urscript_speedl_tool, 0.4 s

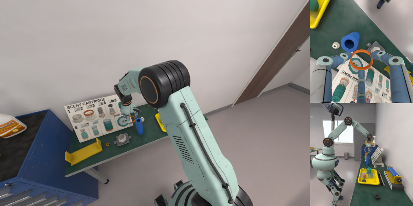R -169 573 457, 1 100 0, -83 1 -56, 53, tips 0 -35 146, 30 17 146, -29 17 146. Base. Camera 776, 0 68 73, 100 0 0

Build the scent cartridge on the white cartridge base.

speedl(in_tool([-0.012, 0.194, 0.145, 0.01, -0.01, 0.19]), a=5)
rq_move(187)
set_thumb([0.000, 0.000, 0.000])
set_index([0.000, 0.000, 0.000])
set_middle([0.000, 0.000, 0.000])
set_base([0.000, 0.000, 0.000])
